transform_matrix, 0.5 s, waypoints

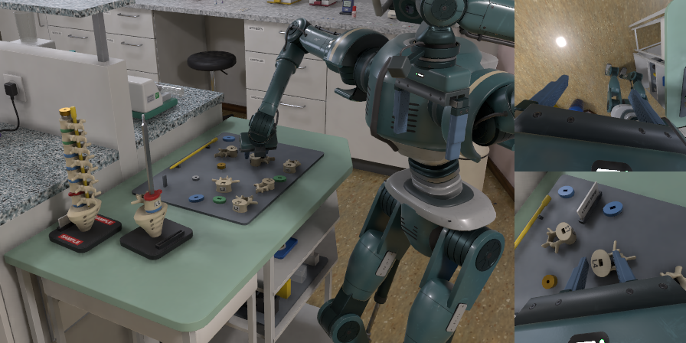R 171 -572 841, -20 -64 -74, -95 31 0, 45. L 323 334 1261, 0 0 -100, 0 -100 0, 110. Base. Camera 954 999 1639, -40 -80 -44, -89 46 -2
right matrix: -0.232 -0.951 -0.204 0.171 -0.708 0.309 -0.635 -0.572 0.667 -0.003 -0.745 0.841; gripper: 0.045
left matrix: 1.000 0.000 0.000 0.323 0.000 -1.000 0.000 0.334 0.000 0.000 -1.000 1.261; gripper: 0.110
base: 0.000 0.000 0.000

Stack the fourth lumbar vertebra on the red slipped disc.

right matrix: -0.231 -0.951 -0.203 0.171 -0.708 0.308 -0.635 -0.572 0.667 -0.003 -0.745 0.846; gripper: 0.032
